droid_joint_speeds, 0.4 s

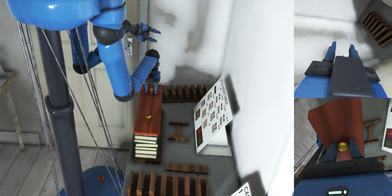R joints -39 11 94 0 -105 164, 409 50 231, 0 0 -100, 81 -58 0, 42. L joints 4 -9 140 4 -65 -94, 526 235 475, 91 0 -42, -42 2 -91, 43. Torso joints 831. Base. Camera -271 -1291 1209, 36 74 -57, 90 -43 2

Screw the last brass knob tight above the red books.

[-0.01, 0.00, 0.16, -0.02, -0.14, -0.02, 0.40, 0.00, 0.00, 0.00, 0.00, 0.00, 0.00, 0.54, 0.000, 0.000, 0.000, 0.000]
